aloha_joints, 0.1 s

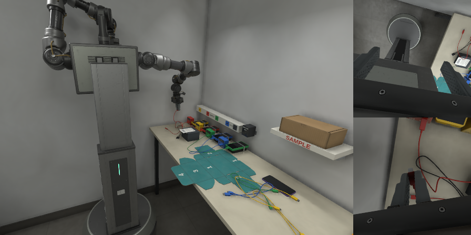R joints -13 84 -15 104 -60 -23 165, 312 -626 178, 8 -18 -98, -90 -43 0, 11. L joints 162 -3 -103 112 -31 57 -130, 260 -59 639, 0 0 -100, 0 -100 0, 110. Torso joints 913. Base. Camera -1168 94 653, 85 -41 -32, -42 -91 3
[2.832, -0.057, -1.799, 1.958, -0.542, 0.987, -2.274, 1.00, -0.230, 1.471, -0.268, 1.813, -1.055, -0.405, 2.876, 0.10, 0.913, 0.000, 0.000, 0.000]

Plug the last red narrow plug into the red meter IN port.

[2.832, -0.056, -1.800, 1.959, -0.542, 0.987, -2.275, 1.00, -0.147, 1.280, -0.302, 1.583, -1.026, -0.571, 2.837, 0.00, 0.913, 0.000, 0.000, 0.000]
